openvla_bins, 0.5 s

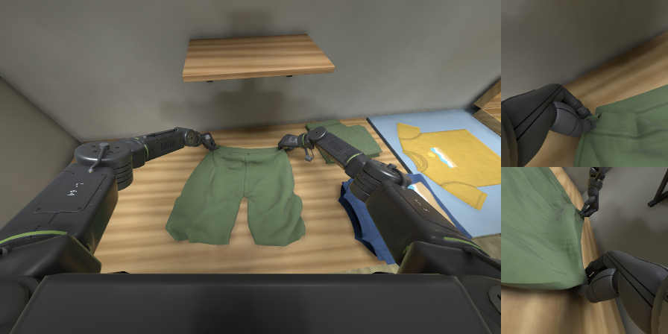R 158 -81 813, -12 33 94, -92 -40 2, 0, tips 15 37 103, 18 52 106, 3 46 107, -11 44 103, -25 46 93. L -179 -98 822, 38 55 74, 4 79 -61, 0, tips 15 -32 105, 18 -42 106, 3 -39 104, -10 -38 102, -23 -40 91. Base. Head 0 55. Camera 643, 0 -57 -82

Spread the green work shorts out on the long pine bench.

133 129 126 128 128 128 116 128 114 130 128 138 129 128 138 127 129 135 126 130 136 127 128 128 128 128 128 128 0 128 128 128 128 128 128 128 128 128 128 128 128 128 128 128 128 128 128 128 128
